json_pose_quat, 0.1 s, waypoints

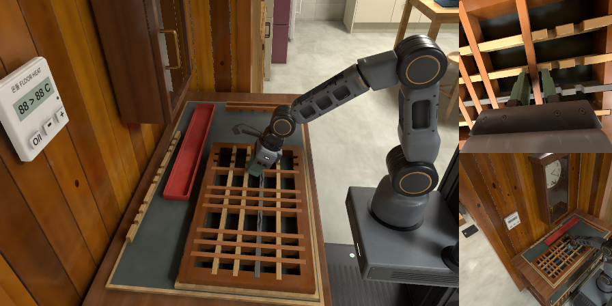R 493 -30 828, 42 0 -91, 0 -100 0, 24. Camera 455 761 1488, 11 -79 -61, -99 -12 -3
{"arm": {"position": [0.493, -0.030, 0.828], "rotation": [0.001, 0.977, 0.001, 0.215], "gripper": 0.024}}

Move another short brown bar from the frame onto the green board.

{"arm": {"position": [0.493, -0.029, 0.828], "rotation": [-0.001, 0.977, 0.003, 0.215], "gripper": 0.000}}
